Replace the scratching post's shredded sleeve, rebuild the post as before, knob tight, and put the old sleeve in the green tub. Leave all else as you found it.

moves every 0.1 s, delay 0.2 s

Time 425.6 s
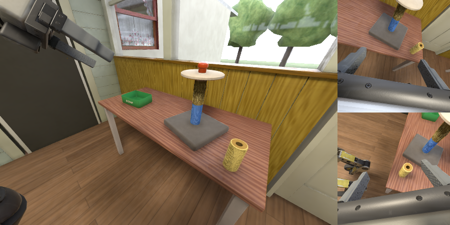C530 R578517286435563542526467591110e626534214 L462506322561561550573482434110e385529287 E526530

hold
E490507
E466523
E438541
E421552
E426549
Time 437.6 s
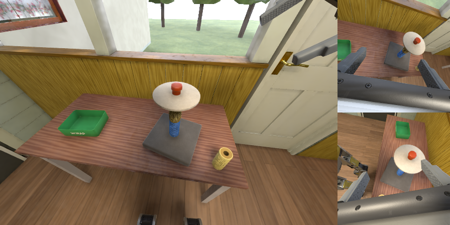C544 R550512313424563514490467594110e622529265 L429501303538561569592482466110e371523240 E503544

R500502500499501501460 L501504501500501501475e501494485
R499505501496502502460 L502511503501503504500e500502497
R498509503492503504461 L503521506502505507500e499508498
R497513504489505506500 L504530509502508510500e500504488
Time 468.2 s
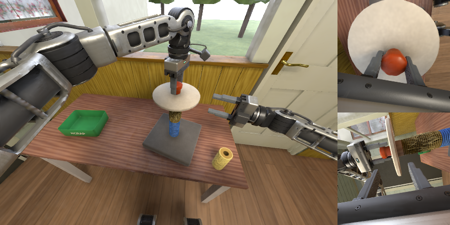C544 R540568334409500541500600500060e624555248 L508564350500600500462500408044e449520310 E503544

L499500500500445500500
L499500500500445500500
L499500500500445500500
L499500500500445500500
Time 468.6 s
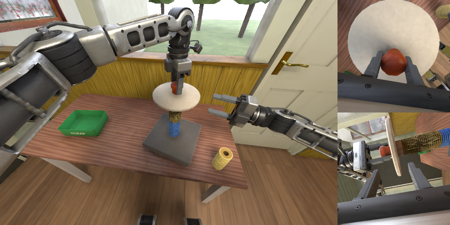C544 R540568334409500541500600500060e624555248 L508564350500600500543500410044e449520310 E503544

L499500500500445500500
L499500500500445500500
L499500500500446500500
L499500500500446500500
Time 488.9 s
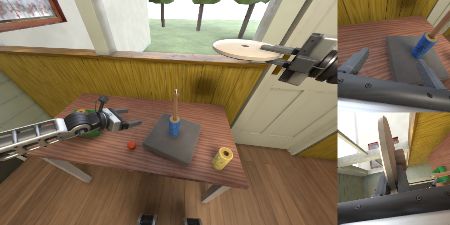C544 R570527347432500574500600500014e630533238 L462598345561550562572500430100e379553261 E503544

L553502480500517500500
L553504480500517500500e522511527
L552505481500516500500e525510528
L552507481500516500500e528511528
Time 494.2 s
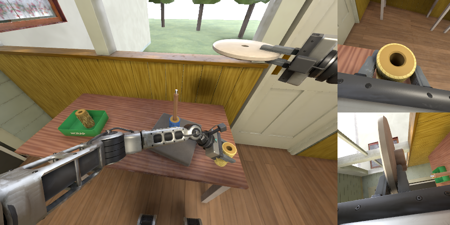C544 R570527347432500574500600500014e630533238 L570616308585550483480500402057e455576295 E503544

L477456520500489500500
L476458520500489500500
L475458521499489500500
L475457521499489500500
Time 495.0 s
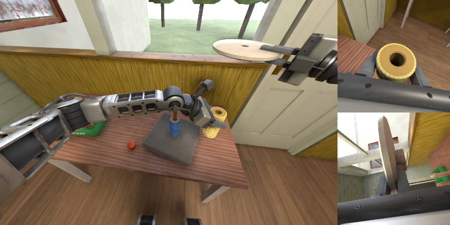C544 R570527347432500574500600500014e630533238 L551579324586550508509500400057e432554306 E503544

L474457521500489500500
L475458521500489500500
L475458520500490500500
L473460521500490500500
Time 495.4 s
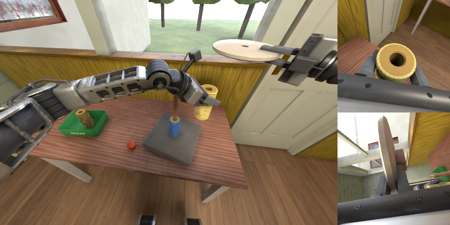C544 R570527347432500574500600500014e630533238 L538559334583550524528500404057e423544306 E503544

L471465523500491500500
L468477525500494500500
L467490525500497500500
L473498520
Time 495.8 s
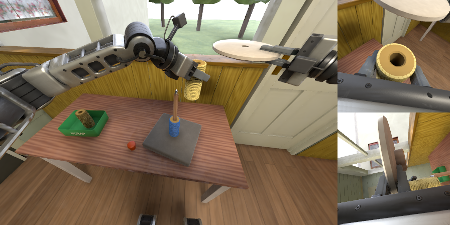C544 R570527347432500574500600500014e630533238 L528543342579550535540500409057e417535305 E503544

L481500514500499500500
L491500507
hold
L500500500
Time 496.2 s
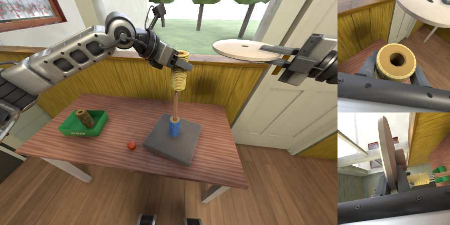C544 R570527347432500574500600500014e630533238 L515539352578550538545500410057e410535302 E503544

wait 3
L500500499
hold
hold
L500500500
hold
hold
L500507499
L500514499
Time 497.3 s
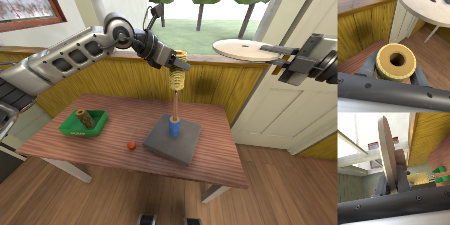C544 R570527347432500574500600500014e630533238 L514539353577550539545500411057e410535302 E503544

L499519499e496507497
L499521500e496507497
L500524500
L500527499
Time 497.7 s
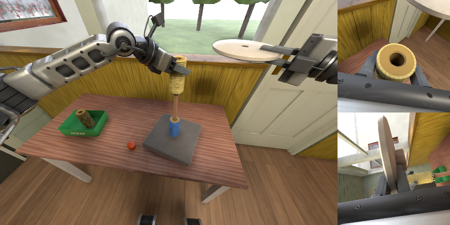C544 R570527347432500574500600500014e630533238 L514545353577550539545500411057e409538301 E503544

L500532499
L500536500
L500539500
L499540500
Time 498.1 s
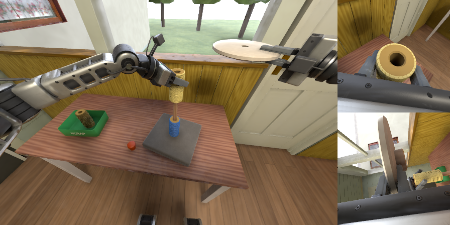C544 R570527347432500574500600500014e630533238 L514555353578550539545500411057e408543300 E503544

L499540499
L500538499e500515495
L500532500e501510497
L500525500e501509497
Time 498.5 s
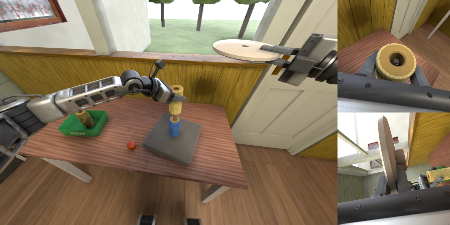C544 R570527347432500574500600500014e630533238 L514575353578550539545500411057e408552297 E503544

L500517499
L500510499
L500505500
hold
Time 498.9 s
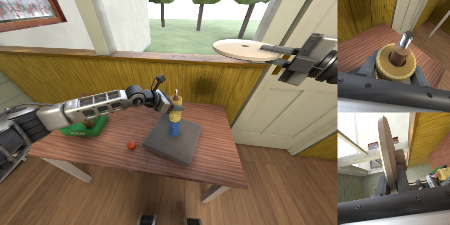C544 R570527347432500574500600500014e630533238 L514586353577550539545500411057e409556296 E503544

hold
L500501500500500500528
hold
hold
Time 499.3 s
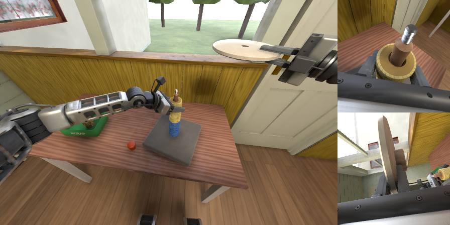C544 R570527347432500574500600500014e630533238 L514587353577550539545500411057e409557296 E503544

hold
R495501500500499500500 L497496498
R487505500500497500500 L491492495
R474511499501494501500 L482485491
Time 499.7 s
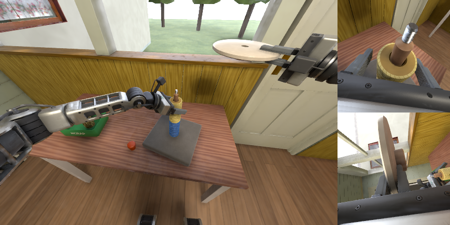C544 R570527347432500574500600500014e630533238 L514588353578550539545500411085e409557296 E503544

R461518499501492501500 L473478487
R454522499501490500500 L467475485499500501500
R451523499500489500500 L465478485497498503500
R450524499500489501500 L467485487494496506500
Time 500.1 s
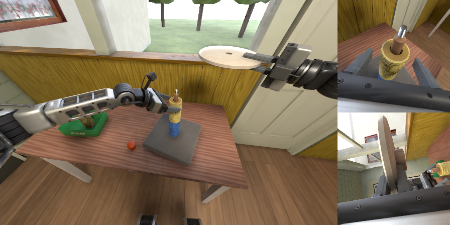C544 R559532346427500568500600500014e629536243 L507581349577550539545500411085e401554292 E503544

R450524499500489501500 L472495491492495509500
R452524499501489500500 L475502494490494511500
R453523499501489500500 L475507494489493511500
R460519498500491501500 L475513494489493512500
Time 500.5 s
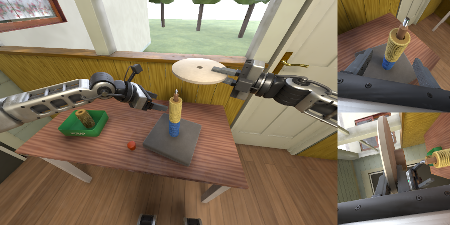C544 R535544346415500553500600500014e624545256 L491575343569561538551497414085e391546286 E503544

R470514498500494501500 L474520494489493512500
R483508499500496500500 L474526494489492512500e498495499
L474530493490492512500e500497500
R499499500 L475533493490493512500e500501500
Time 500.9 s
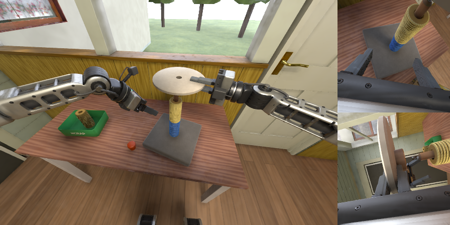C544 R519552345409500542500600500014e617552267 L480582341552578533561493421085e390543285 E503544

L474536493489493512500
L474539493489493512500
L474541493489493512500
L474541493489492512500
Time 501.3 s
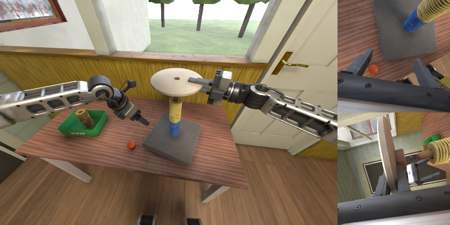C544 R518553345409501541501600500014e616552268 L468597338534591524571493430085e389543285 E503544

L475541492490492512500
L475541492490493512500
L475539493490494512500
L480532494491494510500
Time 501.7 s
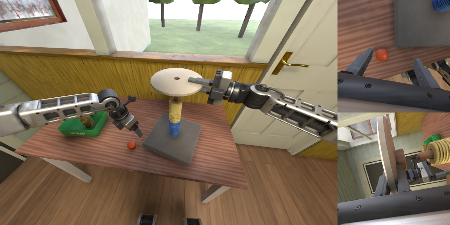C544 R518553345409501541501600500014e616552268 L457616334514598511580496440085e392547286 E503544

L485523495494495507500
L491514497497498504500
hold
L500500500500500500500
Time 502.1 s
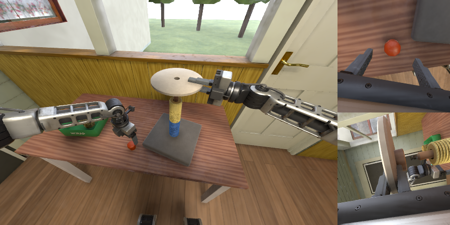C544 R518553345409501541501600500014e616552268 L449628332501600500585500447085e395551288 E503544

hold
R500499500
hold
R500500500 L500501500
R500506500 L500505500
R500513500 L500511500500500500481
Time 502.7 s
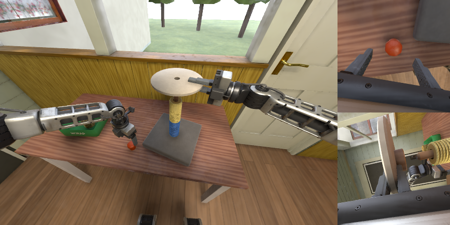C544 R518553345409501541501600500014e616552268 L448629332500600500584500447085e396552288 E503544

R500519500 L500520500e506506503
R500521500 L500528499e508509503
R500522499 L500531500
R500522499 L500529500
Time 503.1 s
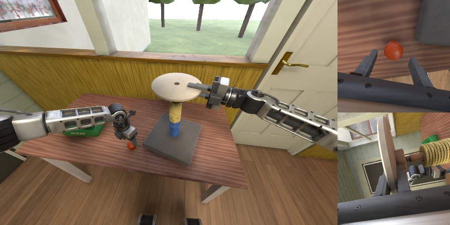C544 R518559346409501541501600500014e615556268 L448636332500600500585500447066e397554288 E503544

R499518500 L500522500
R500512500 L500513499
R500506500 L500506500
hold
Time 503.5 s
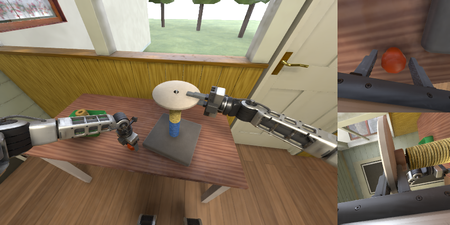C544 R518568346409500541500600500014e613562266 L448647332500600500585500447066e400559289 E503544

hold
L500499500500500500460
L500499500500500500460
L500500500500500500460
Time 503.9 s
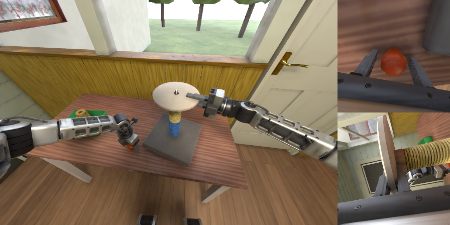C544 R518569346409500541500600500014e613563266 L449648332500600500584500446065e401560289 E503544

L500500500500500500490
L500500500500500500490
L500500500500500500490
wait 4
R500499500500500500536 L500492500
L500482500500499500500
L500469500500494500500
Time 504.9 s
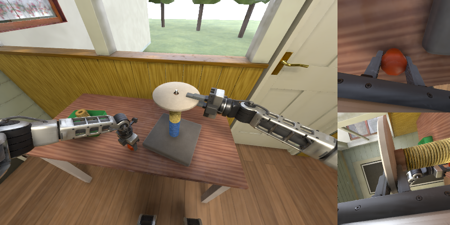C544 R518569346409500541500600500014e613563266 L448648332500600500584500446044e401560289 E503544

R501501499 L500459500500488500500
R506501497 L500452500500484500500
R513500494 L500450500500483500500
R523500489e514493483 L500449500499482500500
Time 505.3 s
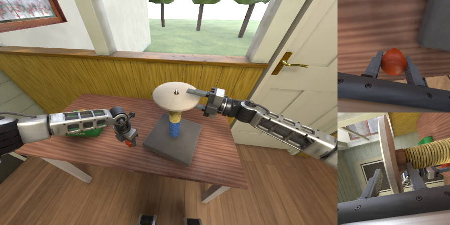C544 R519569345409500541500600500050e613563266 L449635332500600500589500455044e397555288 E503544

R532501485e517490476 L500449500499482500500e493479501
R538500483e518489472 L500449500500482500500
R539499482e517487471 L500449500500482501500
R537500483 L500450500499483501500
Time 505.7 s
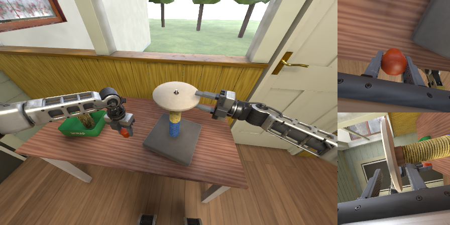C544 R528569341409500541500600500050e618560259 L449613332501600500598499480044e393546287 E503544

R534500484 L500450501499483500500
R525500488 L500450500500482500500
R516499493 L501450500500482500500
R508500497 L504453502500482500500
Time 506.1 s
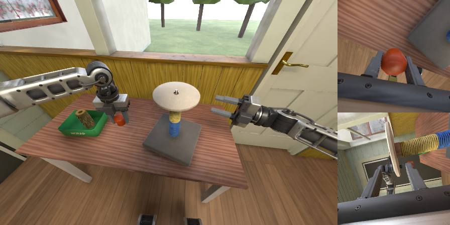C544 R545569334409500541500600500050e625554247 L448590332500600500600500507044e391538288 E503544

L507457503500482500500
L513464504500483500500
R500500500 L520470506500483500500e518479515
L527477508500482500500e520476515
